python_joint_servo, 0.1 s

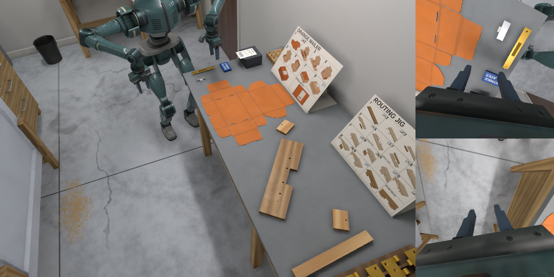R joints 121 59 -124 95 -75 82 22, 471 -350 149, 0 0 -100, -15 99 0, 41. L joints 124 26 -126 98 -64 66 142, 480 116 159, 8 -2 -100, -99 11 -8, 58. Torso joints 358. Base. Camera 1761 -689 1176, -57 31 -76, 55 83 -8
right.servo_j([2.110, 1.024, -2.163, 1.664, -1.313, 1.436, 0.387])
right.gripper.move(0.041)
left.servo_j([2.163, 0.449, -2.193, 1.706, -1.114, 1.151, 2.477])
left.gripper.move(0.058)
torso.move(0.358)
base.move(0.000, 0.000, 0.000)

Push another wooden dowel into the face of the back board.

left.servo_j([2.194, 0.563, -2.255, 1.714, -1.163, 1.125, 2.544])
left.gripper.move(0.020)
